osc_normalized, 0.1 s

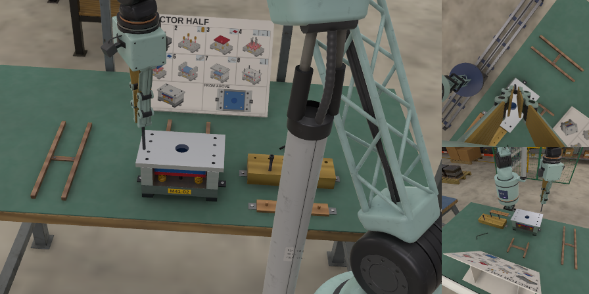R 495 510 258, 0 0 -100, 87 50 0, 10. Base. Camera -619 326 1069, 78 -1 -63, 3 -100 5

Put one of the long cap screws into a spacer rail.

[0.003, -0.008, -0.038, 0.000, 0.000, 0.000, 1.00, 0.000, 0.000, 0.000]
